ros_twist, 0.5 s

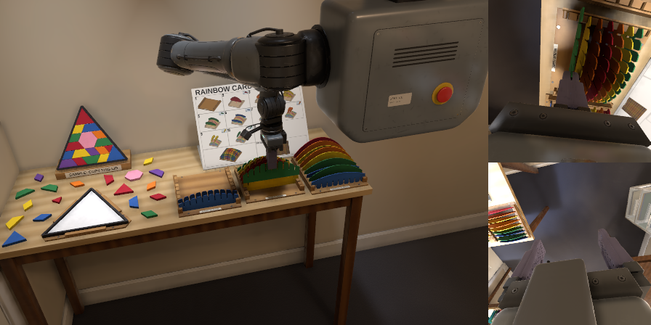R 465 -438 411, 0 0 -100, 0 -100 0, 94. L 340 179 105, -1 0 -100, 100 -1 -1, 1. Base. Camera -777 506 840, 83 -18 -53, -23 -97 -4

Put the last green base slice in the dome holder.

right_twist: {linear: {x: 0.000, y: 0.000, z: 0.000}, angular: {x: 0.00, y: 0.00, z: 0.00}}
right_gripper: {position: 0.094}
left_twist: {linear: {x: -0.001, y: -0.006, z: -0.027}, angular: {x: 0.00, y: 0.00, z: 0.00}}
left_gripper: {position: 0.000}
cmd_vel: {linear: {x: 0.000, y: 0.000}, angular: {z: 0.000}}
